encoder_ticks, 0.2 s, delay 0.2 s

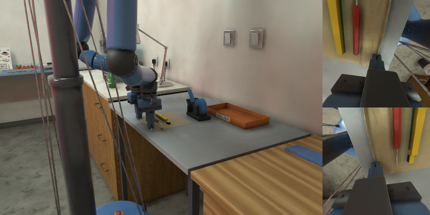R joints -51 -21 100 0 -79 -38, 211 -55 15, 0 0 -100, 100 -1 0, 2. L joints -43 -25 103 0 -77 -48, 214 94 15, 0 0 -100, -100 1 0, 2. Torso joints 845. Base. Camera -231 -1085 426, 42 86 -28, 90 -44 -2
1466,1805,3185,2046,1155,1613,2,1564,1760,3214,2045,1171,1503,2,845,0,0,2048

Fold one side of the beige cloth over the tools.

1515,1813,3256,2059,1064,1564,1,1611,1768,3287,2058,1078,1455,2,845,0,0,2048
